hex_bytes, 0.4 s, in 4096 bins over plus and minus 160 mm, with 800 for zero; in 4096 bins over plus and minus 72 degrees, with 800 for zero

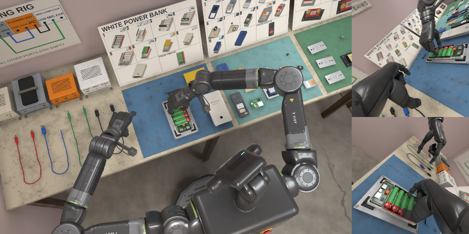R -5 1235 467, -1 100 1, -96 -1 -28, 22, tips 17 20 124, 21 71 125, 6 43 74, -10 40 66, -21 39 59. L -199 1177 383, 9 97 24, -33 26 -91, 50, tips 15 -3 125, 16 -91 125, 7 -44 74, -10 -40 66, -22 -39 59. Base. Camera 1279, -1 94 33, 100 1 0

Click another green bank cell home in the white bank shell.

7F8801732800800800C238008008007F78257FB8008008008008008008008008007F87FD8078008008007A5800800800800800800800800800800800800800800800800800800
